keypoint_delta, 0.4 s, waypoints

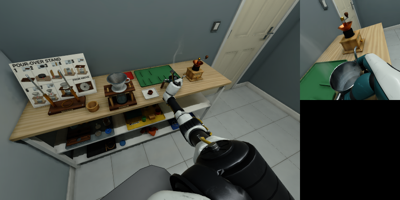R 205 551 748, -27 50 82, 95 0 31, 81, tips 15 -2 126, 21 95 127, 4 95 125, -13 94 121, -27 92 108. Base. Head -35 44. Camera 630, 2 73 69, 100 -3 0

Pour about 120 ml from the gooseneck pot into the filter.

R497446495510500502478500497t501533501i499488502m500487499r501491500l499502499 B500500500 E501500
